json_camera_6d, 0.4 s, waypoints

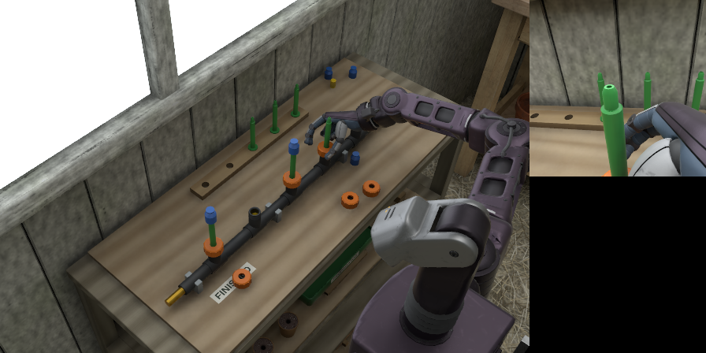R 120 -68 1394, -55 80 22, -63 -58 52, 48, tips 12 5 104, 20 66 106, 5 66 105, -8 33 56, -18 33 50. Base. Camera 1960, 1 -67 -74
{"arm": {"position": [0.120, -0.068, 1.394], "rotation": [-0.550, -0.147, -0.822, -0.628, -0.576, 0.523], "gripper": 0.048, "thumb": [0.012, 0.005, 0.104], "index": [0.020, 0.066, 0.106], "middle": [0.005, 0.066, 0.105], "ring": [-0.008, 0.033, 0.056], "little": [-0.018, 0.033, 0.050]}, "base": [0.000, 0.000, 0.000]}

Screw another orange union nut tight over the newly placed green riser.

{"arm": {"position": [0.148, -0.054, 1.382], "rotation": [-0.549, -0.150, -0.822, -0.624, -0.580, 0.523], "gripper": 0.035, "thumb": [0.013, 0.016, 0.104], "index": [0.020, 0.065, 0.105], "middle": [0.005, 0.065, 0.105], "ring": [-0.008, 0.034, 0.055], "little": [-0.018, 0.033, 0.048]}, "base": [0.000, 0.000, 0.001]}
